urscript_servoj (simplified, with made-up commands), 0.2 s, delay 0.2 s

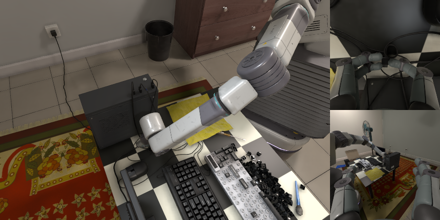R joints 74 20 -15 102 117 -86 45, 650 -39 489, -28 96 -7, 96 28 3, 126, tips 0 -75 146, 12 74 147, -12 74 147. L joints -18 84 -2 61 -46 47 -6, 429 723 0, 14 -16 -98, 65 76 -3, 11, tips 0 15 128, 12 -13 129, -12 -13 130. Torso joints 6. Camera 170 1085 839, 29 -53 -80, -84 -54 5
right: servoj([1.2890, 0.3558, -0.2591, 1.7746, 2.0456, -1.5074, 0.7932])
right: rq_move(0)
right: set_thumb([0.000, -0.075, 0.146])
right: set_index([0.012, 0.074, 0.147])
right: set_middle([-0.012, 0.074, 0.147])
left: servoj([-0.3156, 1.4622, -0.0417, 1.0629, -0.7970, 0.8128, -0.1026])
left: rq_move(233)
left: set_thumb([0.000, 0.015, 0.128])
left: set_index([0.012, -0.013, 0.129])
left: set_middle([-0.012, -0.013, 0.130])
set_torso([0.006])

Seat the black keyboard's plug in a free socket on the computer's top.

right: servoj([1.2885, 0.3571, -0.2568, 1.7782, 2.0478, -1.5074, 0.7948])
left: servoj([-0.5476, 1.4096, 0.3092, 1.1016, -0.9415, 0.8775, -0.0247])
left: rq_move(255)
left: set_thumb([0.000, 0.007, 0.124])
left: set_index([0.012, -0.006, 0.127])
left: set_middle([-0.012, -0.006, 0.127])
